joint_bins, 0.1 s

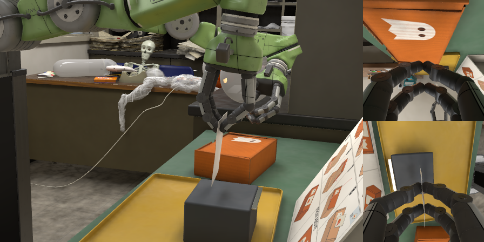R joints 6 14 78 17 65 -155 -117, 558 -252 203, -13 1 -99, -99 7 13, 0, tips 18 -7 145, 18 4 146, -18 6 146, -18 -5 146. L joints 15 40 32 12 100 -143 -148, 583 166 138, -24 -73 -64, 96 -28 -4, 0, tips 19 5 146, 18 -8 146, -18 -5 146, -18 8 146. Torso joints 709. Base. Camera 669 -995 369, -23 95 -22, 97 24 3

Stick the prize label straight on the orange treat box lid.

127 132 128 121 131 131 154 0 128 128 128 128 128 128 128 128 128 128 128 128 128 128 128 128 128 128 128 0 128 128 128 128 128 128 128 128 128 128 128 128 128 128 128 128
